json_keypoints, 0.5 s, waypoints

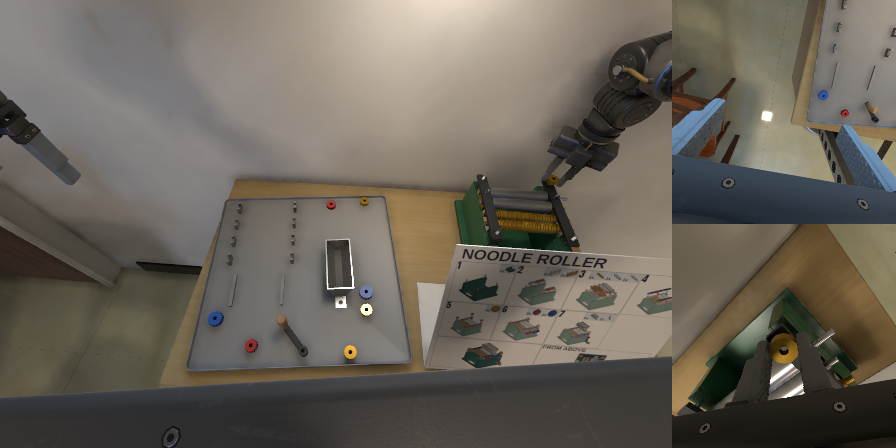R 579 -572 152, 0 0 -100, -62 -79 0, 26. L 420 400 394, 0 0 -100, -17 -98 0, 110. Base. Head -3 56. Camera 121 -4 673, 56 -3 -83, -5 -100 0
{"right": {"points": [578.9, -572.1, 271.8, 593.4, -554.1, 151.8, 565.3, -589.9, 151.7]}, "left": {"points": [420.2, 400.4, 514.3, 408.7, 336.2, 394.4, 431.2, 464.2, 394.1]}, "base": [0.0, 0.0, 0.000], "head": [-0.055, 0.978]}

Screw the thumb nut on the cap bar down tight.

{"right": {"points": [578.6, -572.3, 271.7, 603.2, -558.2, 151.7, 553.8, -585.6, 151.6]}, "left": {"points": [420.3, 400.5, 515.6, 409.1, 336.2, 395.8, 431.6, 464.3, 395.5]}}
